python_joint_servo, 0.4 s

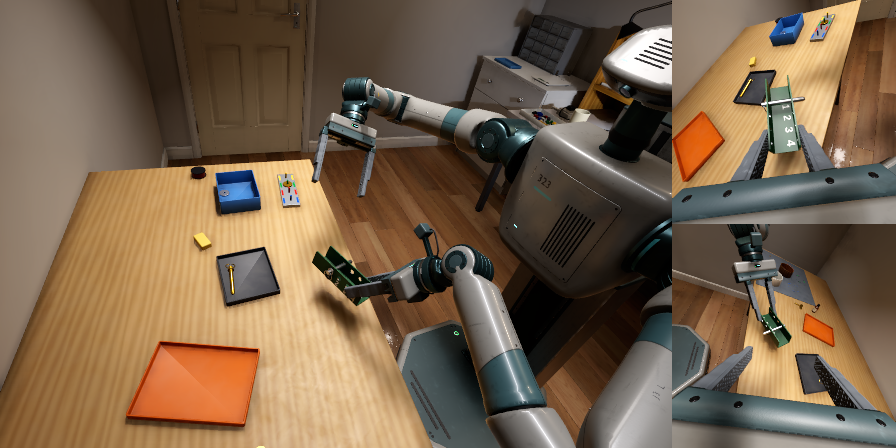R joints 7 77 12 130 -73 64 -43, 482 -314 1020, 42 67 -62, 91 -27 33, 114. L joints 72 24 -82 132 -139 74 36, 511 -92 896, 44 -57 -70, -89 -39 -23, 50. Torso joints 620. Camera 815 354 1520, -35 -68 -64, -92 37 10
right.servo_j([0.120, 1.336, 0.216, 2.273, -1.266, 1.109, -0.753])
right.gripper.move(0.114)
left.servo_j([1.264, 0.417, -1.429, 2.312, -2.422, 1.286, 0.635])
left.gripper.move(0.050)
torso.move(0.620)

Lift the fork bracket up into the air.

right.servo_j([0.525, 1.221, -0.162, 2.176, -1.188, 1.292, -0.876])
right.gripper.move(0.044)
left.servo_j([1.307, 0.497, -1.458, 2.318, -2.359, 1.114, 0.395])
left.gripper.move(0.040)
